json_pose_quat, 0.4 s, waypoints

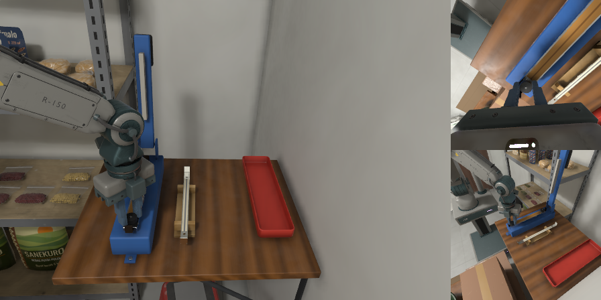R 511 203 90, 0 0 -100, 73 69 0, 26. Base. Camera 636 -307 575, 12 84 -53, 99 -10 7
{"arm": {"position": [0.511, 0.203, 0.090], "rotation": [0.001, -0.395, -0.919, 0.001], "gripper": 0.026}, "base": [0.000, 0.000, 0.000]}

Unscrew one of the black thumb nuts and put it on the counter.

{"arm": {"position": [0.512, 0.203, 0.089], "rotation": [0.001, -0.594, -0.804, 0.001], "gripper": 0.041}}
